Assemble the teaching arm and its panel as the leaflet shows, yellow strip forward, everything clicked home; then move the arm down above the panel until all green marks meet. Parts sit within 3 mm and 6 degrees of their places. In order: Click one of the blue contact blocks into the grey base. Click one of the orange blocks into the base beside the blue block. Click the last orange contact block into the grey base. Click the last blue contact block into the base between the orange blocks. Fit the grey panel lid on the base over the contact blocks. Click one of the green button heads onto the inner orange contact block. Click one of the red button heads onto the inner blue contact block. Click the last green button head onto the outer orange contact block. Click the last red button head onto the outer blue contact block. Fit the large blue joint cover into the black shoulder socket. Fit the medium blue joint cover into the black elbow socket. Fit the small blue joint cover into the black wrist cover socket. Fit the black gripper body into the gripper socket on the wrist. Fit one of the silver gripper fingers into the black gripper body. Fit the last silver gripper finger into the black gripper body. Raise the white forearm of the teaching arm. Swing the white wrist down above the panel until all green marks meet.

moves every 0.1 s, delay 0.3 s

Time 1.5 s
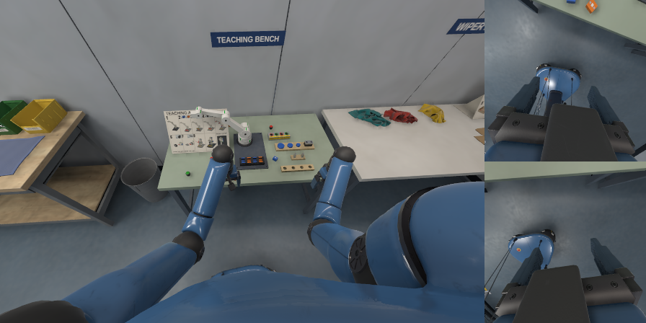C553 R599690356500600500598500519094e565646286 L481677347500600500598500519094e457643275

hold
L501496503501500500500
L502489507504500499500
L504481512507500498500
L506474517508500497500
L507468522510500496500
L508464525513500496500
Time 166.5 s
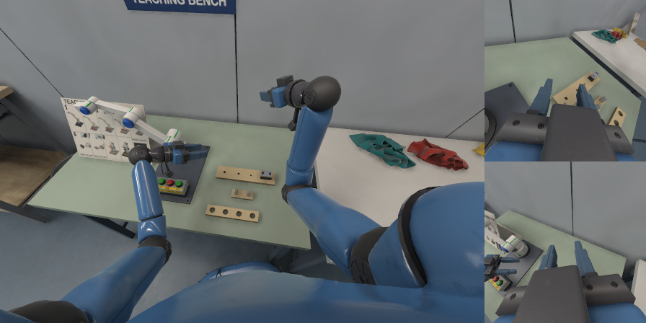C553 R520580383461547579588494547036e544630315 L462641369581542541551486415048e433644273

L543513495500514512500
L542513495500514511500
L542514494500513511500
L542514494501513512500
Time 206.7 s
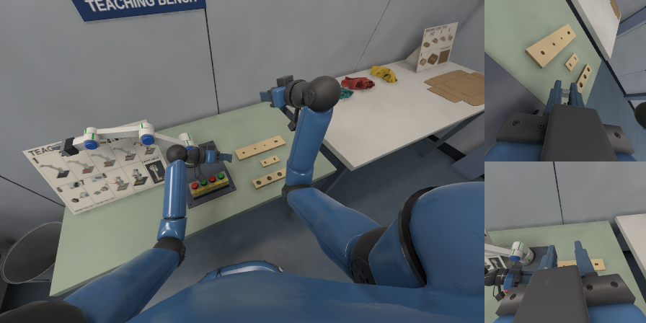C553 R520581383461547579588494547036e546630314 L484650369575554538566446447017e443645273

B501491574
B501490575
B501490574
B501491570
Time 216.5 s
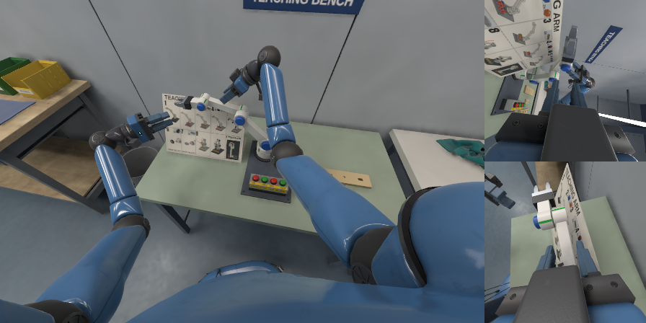C553 R478602410431571514520500598042e532601334 L428606383583500555500400500025e415633284

hold
hold
hold
hold
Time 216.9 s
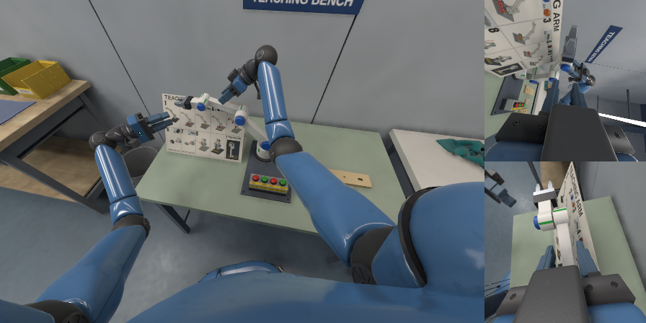C553 R477602410431571514519500598042e532601334 L428606383583500555500400500025e415633284

R499499500
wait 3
R494507500
R487514502
R483517503
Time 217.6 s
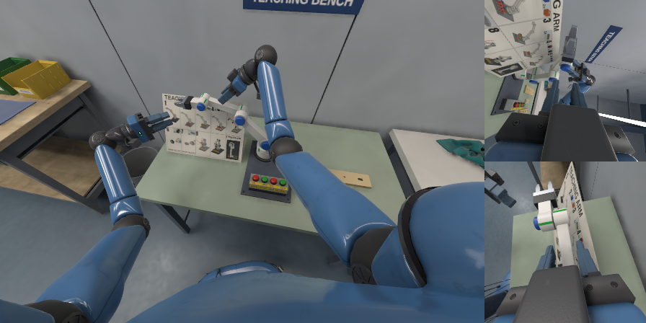C553 R477602410431571514519500598042e532601334 L428606383583500555500400500025e415633284

R484516503
R487513502
R491509501
R495505500
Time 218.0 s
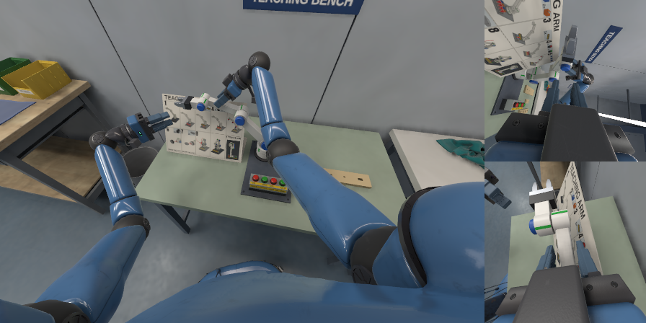C553 R470609411431571513519500598042e529602333 L428606383583500555500400500025e415633284

R499501500
hold
R501499500500500501460
R500499500500500501460
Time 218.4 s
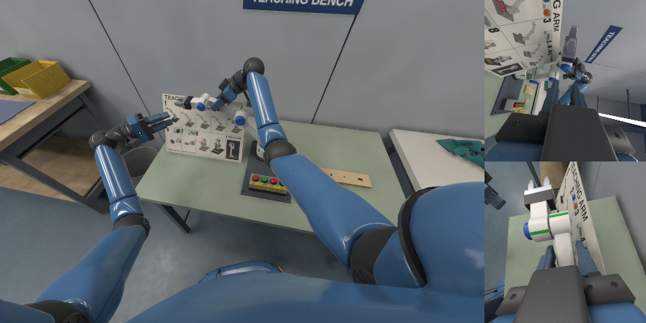C553 R468612411431571513519500598042e527602333 L428606383583500555500400500025e415633284

R500500500500500500460
hold
R500499499500500500460
hold
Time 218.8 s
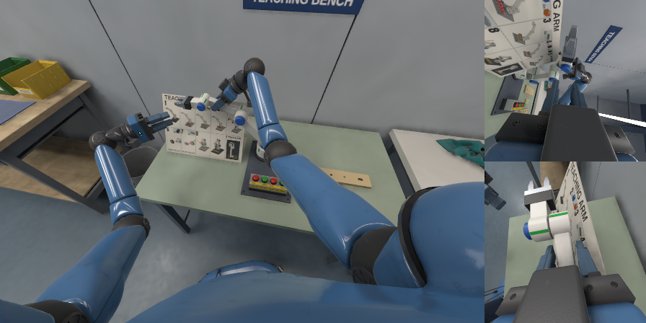C553 R468612411430571513519500598041e528602333 L428606383583500555500400500025e415633284

R501498499
R505492499501500503500
R510483497502500507500
R518472496503500511500
R524464494503499514500
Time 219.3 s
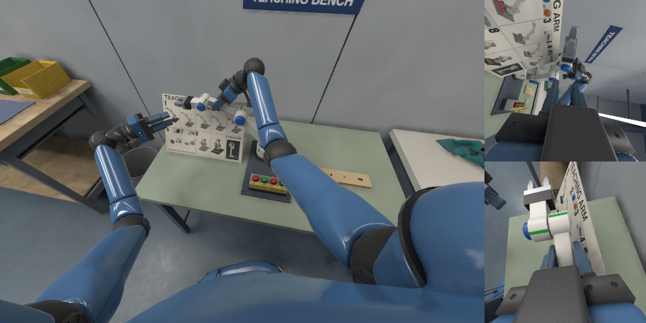C553 R468612411430570513519500598032e528603332 L428606383583500555500400500025e415633284

R529462493504499516500
R531464492504499515500
R532468491503499514500
R533470490503498514500
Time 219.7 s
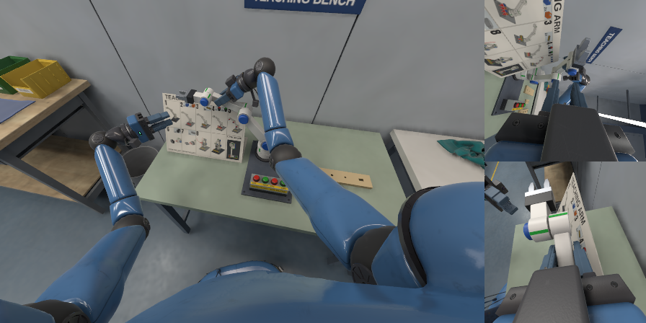C553 R475602410419557516519500598032e537608331 L428606383583500555499400500025e416632284

R535472489503497514500
R536474487503495514500
R536477484503493513500
R532481483502490511500
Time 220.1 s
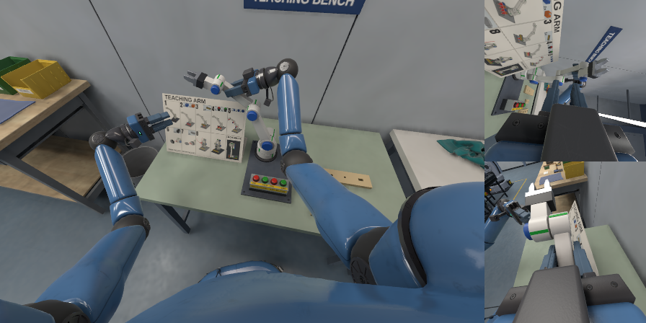C553 R488589406407533517518500598032e546613329 L429607383583500555499400500025e416633283

R521489481501487507500
R511494480500484502500
R507496483500486500500
R506497488500490499500
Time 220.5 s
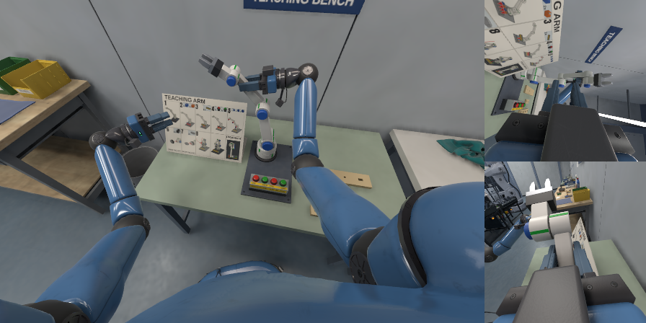C553 R499583401402517506506500600032e553613328 L428606383583500555499400500025e416633284

R503499493500495498500
R500500496501499497500
R499500497500500497500
R500500498
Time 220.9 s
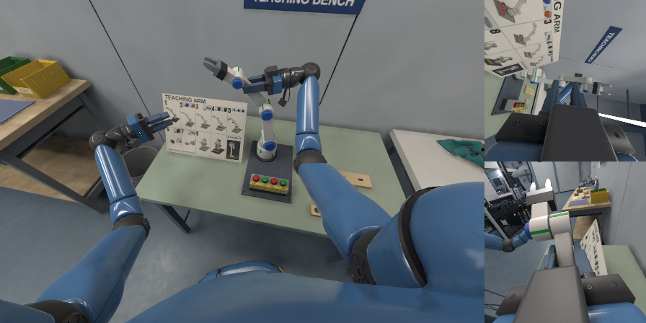C553 R499582397402517494494500600032e553610330 L429606383583500555499400500025e416633284

hold
hold
R500500498500500499510
hold
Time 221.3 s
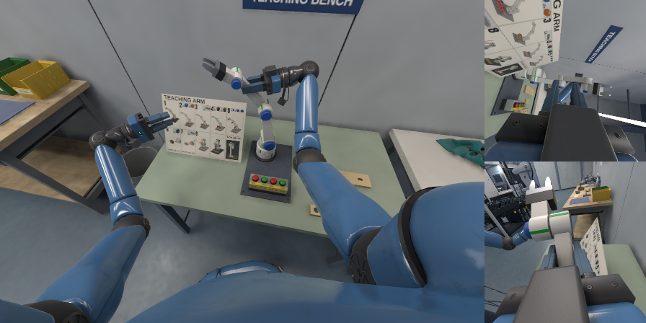C553 R498583397402519494493499600032e552610331 L428606383583500555500400500025e415633284

hold
hold
R502499499
R510498500
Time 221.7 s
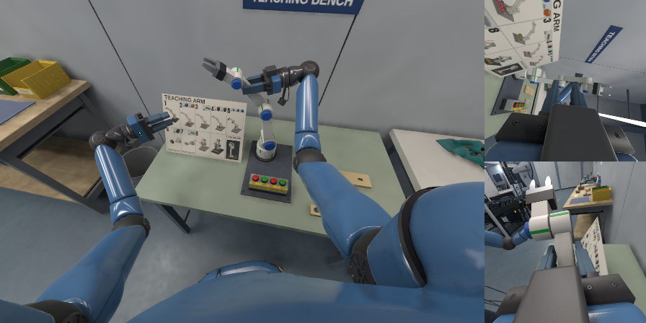C553 R498583397402519494493499600042e552610331 L428606383583500555500400500025e415633284

R519496501
R524494502
R523494501
R516495500498502501500
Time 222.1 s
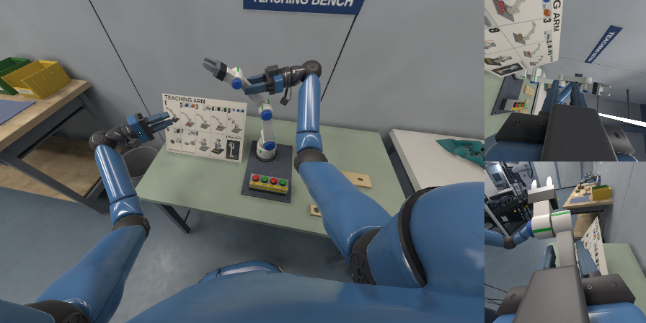C553 R503582397402519494493499600042e555609331 L428606383583500555500400500025e415633284

R507494499495504503500
R502492498493506505500
R502491498491508507500
R502489496490509509500
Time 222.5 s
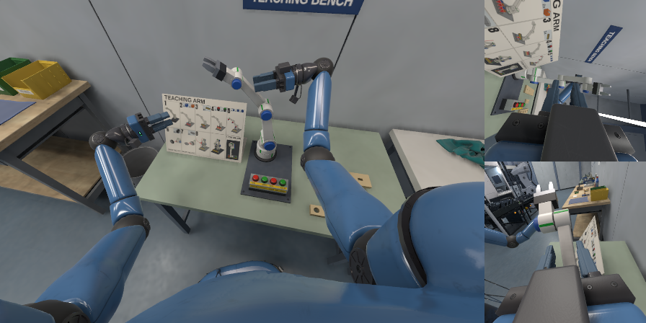C553 R509579398402517496497503600042e558609331 L428606383583500555500400500025e415633284

R502489495489510510512
R501489494488510510500
R500490492488510510500
R498491491488510510500
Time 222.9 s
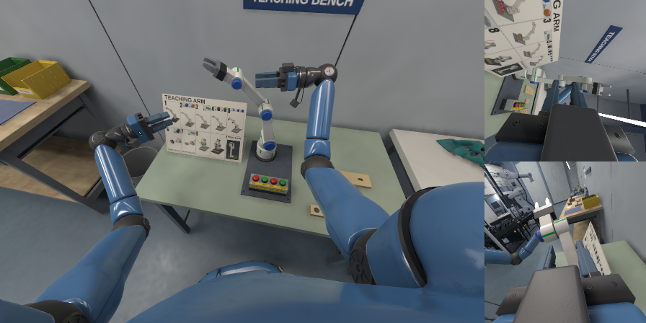C553 R510575396400505508509519598042e559617326 L428606383583500555500400500025e415633284

R498492491488509510500
R497493490489509510500
R497493489489509510500
R497494489488509511500
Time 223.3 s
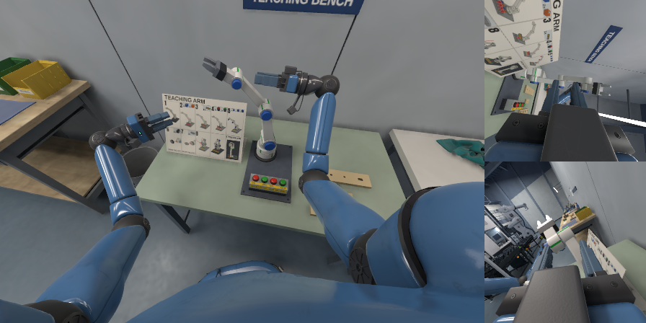C553 R510571393403493524519539590054e558626318 L428606383583500555500400500025e415633284

R496494489488509511500
R496495489488509510500
R496495489488509510500
R496496489489509511500
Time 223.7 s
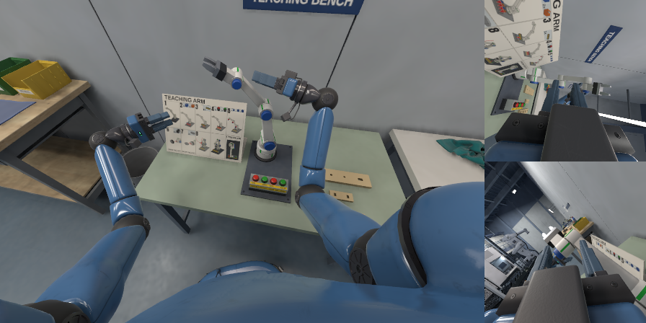C553 R508568387411483542524560576054e555635309 L428606383583500555500400500025e415633284

R496497489489509511500
R496497489489508511500
R496497489489508512500
R495497490489509512500
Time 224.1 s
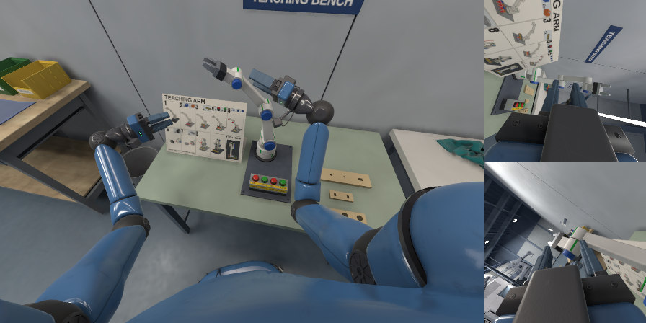C553 R506566383421478557522577560054e551641300 L428606383583500555500400500025e415633284

R495498490489509511500
R495498491489508512500
R494499492489508512500
R493499493489508512500
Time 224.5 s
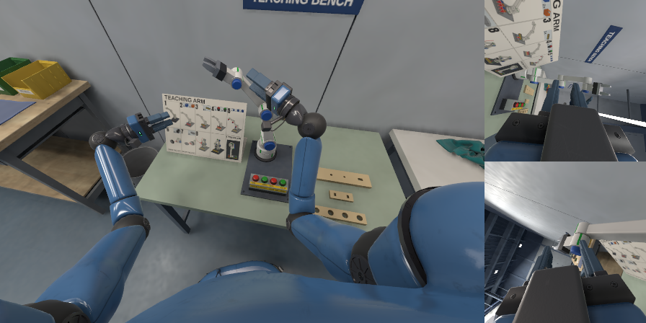C553 R504566379432476569516588545054e547645292 L428606383583500555500400500025e415633284

R493500494489508513500
R492500495490508513500
R492500496490509512500
R491501497490509512500
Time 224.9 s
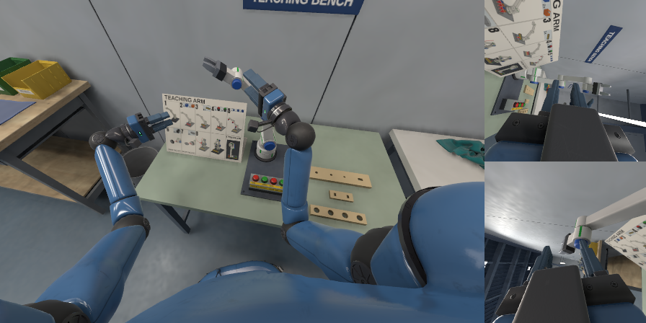C553 R501565375446478581502596528054e542647287 L428606383583500555500400500025e415633284

R490501498490508513500
R490501500491508514500
R490501501491509513500
R490501502491509513500
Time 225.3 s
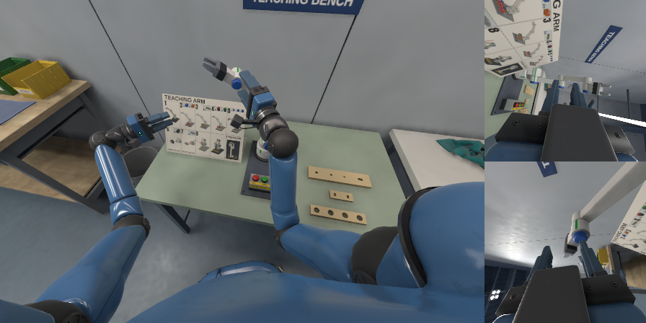C553 R497566374463482591484598512054e535647286 L428606383583500555500400500025e415633284

R490502503491509513500
R490503504491509513500
R490502504491509513500
R491502505492509513500
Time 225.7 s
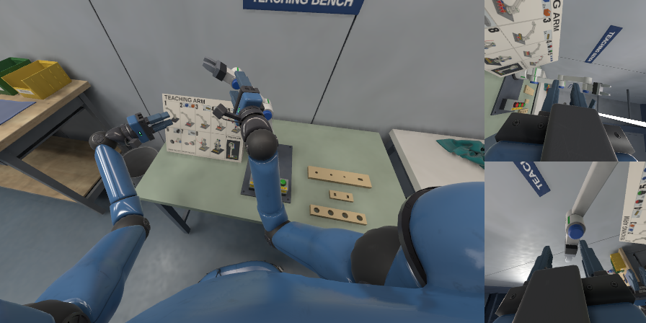C553 R492567375479489597465594503054e527644287 L428606383583500555500400500025e415633284

R492502505494508511500
R495501504495506508500
R497500503496504506500
R499500502498502503500
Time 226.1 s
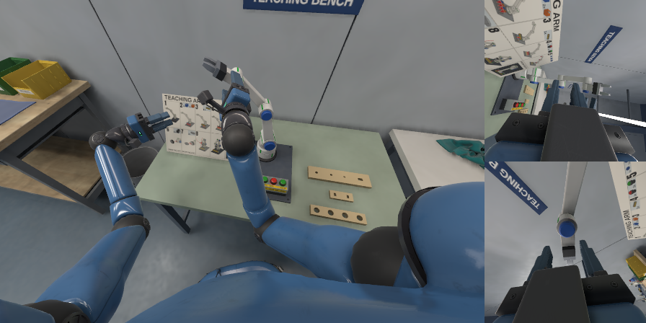C553 R488568377491497600450586498054e518640290 L428606383583500555500400500025e415633284

hold
hold
R500500506
R499501514
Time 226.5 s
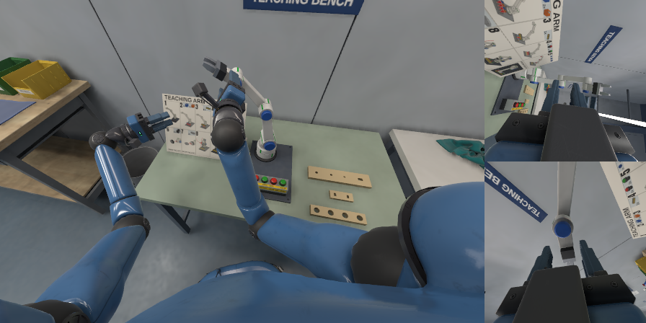C553 R488568378495500600445583497054e515638291 L428606383583500555500400500025e415633284

R499501520
R499500522
R499500519
R500499514
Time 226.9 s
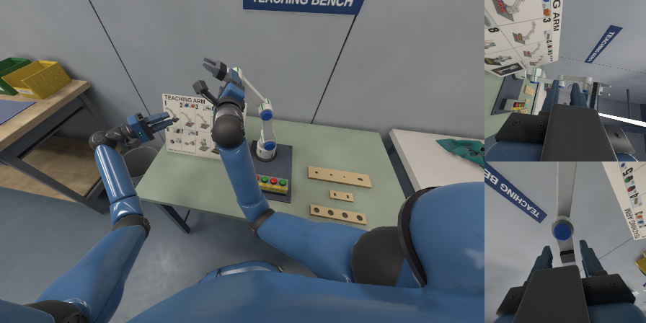C553 R487568385495500600445584497054e516637294 L428606383583500555500400500025e415633284

R500500511
R500500509
R500499505
hold
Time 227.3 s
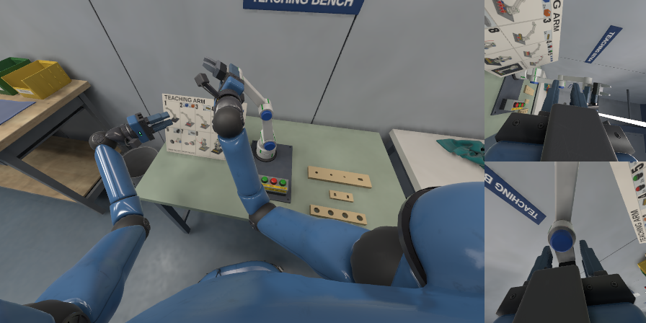C553 R487568391495500600445584497054e516635297 L428606383583500555500400500025e415633284

hold
R500500499500500500460
R500500499500500500460
R500500500500500500460
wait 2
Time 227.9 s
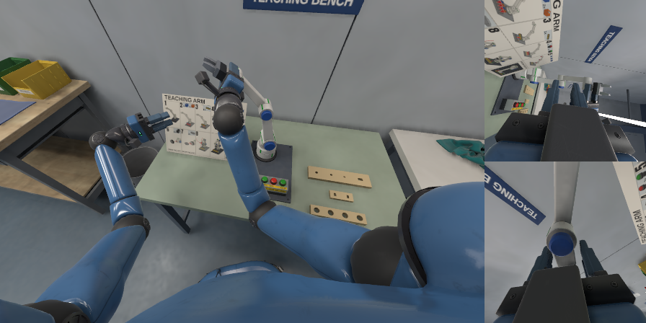C553 R487568392495500600445584497054e516635298 L428606383583500555500400500025e415633284

R501499499500501500460
hold
hold
R501500498500500500500
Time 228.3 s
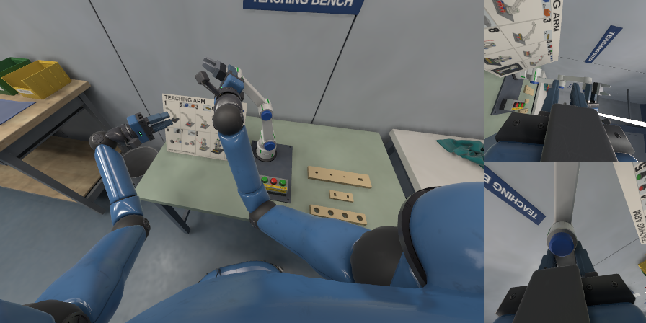C553 R487568392495500600445584497036e516635298 L428606383583500555500400500025e415633284

R501500495500497500500
R502500489500493500500
R504500482500489500500
R507500477500485500500
R509500474500483500500
R512500474500483500500
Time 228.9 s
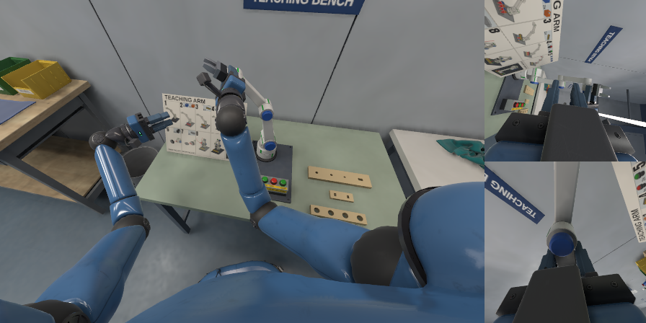C553 R488568388486500599446584492036e519637297 L428606383583500555500400500025e415633284

R514500474500483500500
R516500475500483500500
R518499477500484501500
R519500479500485500500
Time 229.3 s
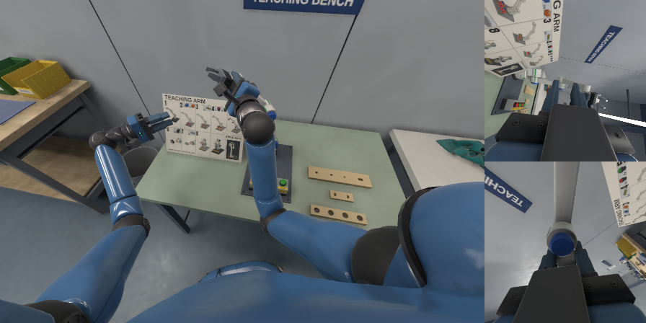C553 R492569378459501591451584477036e530641295 L428606383583500555499400500025e416633284

R519500480501485500500
R520502480502485499500
R520504480504486497500
R520506480506486495500
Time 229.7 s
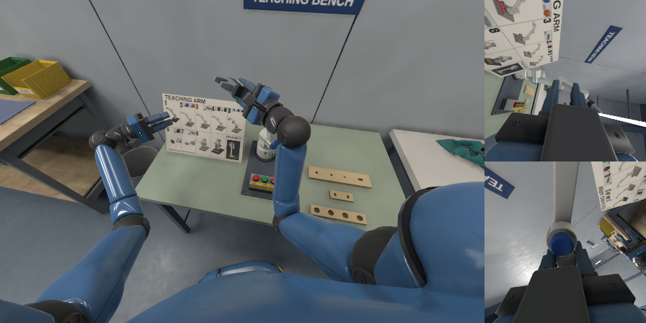C553 R497569369439501579458584467036e541643295 L428606383583500555499400500025e416633284

R520508481508486494500
R520510482509487494500
R520511484510488494500
R520513485511489494500
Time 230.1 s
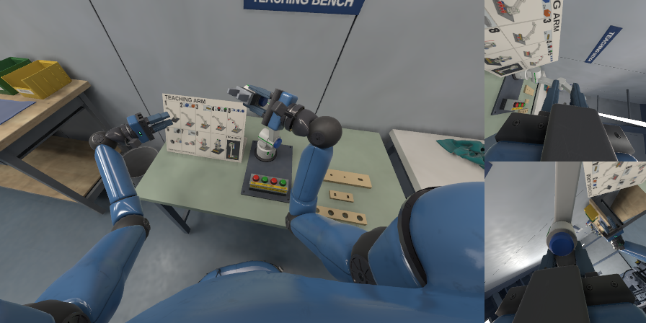C553 R505570361422501562471588462036e551644295 L428606383583500555499400500025e416633284

R519515487512490494500
R518516489513491495500
R518517490514492495500
R517517492515492496500
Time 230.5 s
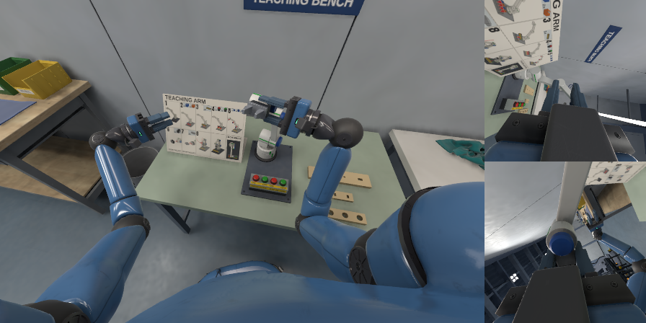C553 R512574353411501545488596473036e558645292 L428606383583499555499400500025e416633285

R515518494515493496500
R514519495515494496500
R513520496515495496500
R511520497516496497500
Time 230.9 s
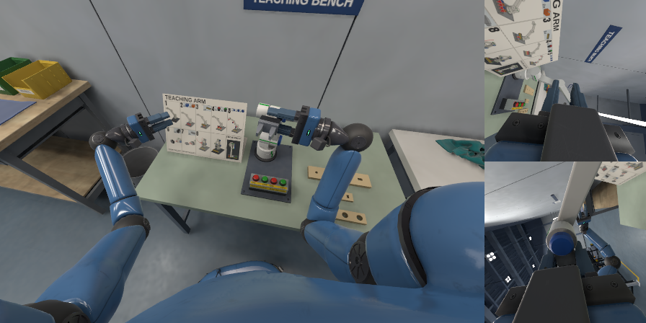C553 R517580348405501532499600494036e560647287 L428606383583499555499400500025e416633285

R509520499516497497500
R508520500517498497500
R506521501517499497500
R504521502517500497500
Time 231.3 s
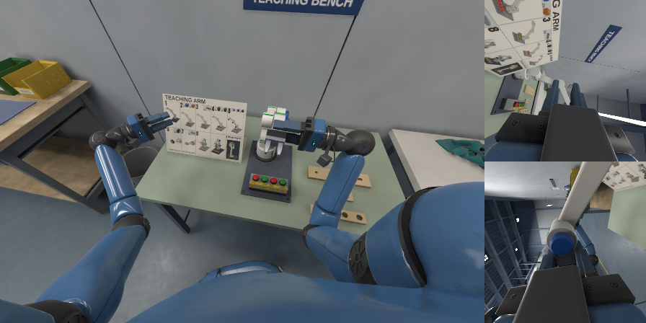C553 R522588343403501523506597523036e560649283 L428606383583499555500400500025e416633285

R503521504516500497500
R503521504516500498500
R502521505517501498500
R502520506517501497500
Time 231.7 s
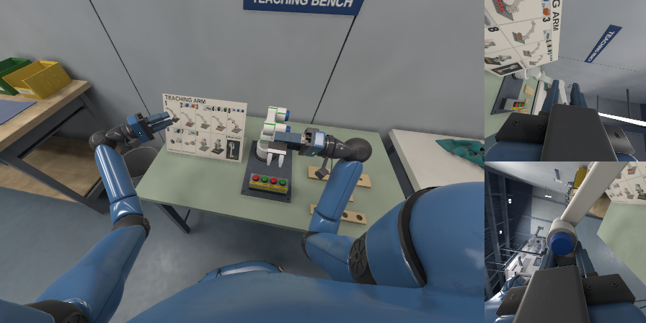C553 R523595342402501521511588546036e559651277 L428606383583499555500400500025e416633285

R502520507516501497500
R502520508516501497500
R502520509516501497500
R502520510517501497500
